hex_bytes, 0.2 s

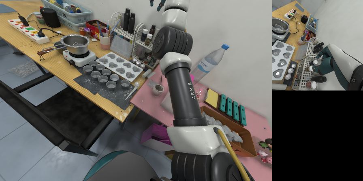R 113 76 594, 1 99 14, -68 -10 72, 17, tips 15 24 125, 15 69 126, 7 43 74, -10 41 66, -22 39 59. Base. Head -38 36. Camera 429, 17 78 61, 98 -22 0

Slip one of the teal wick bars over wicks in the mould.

7F47FF806800800800D298008008008008008008008008008008008008008008007B87EA73C800800
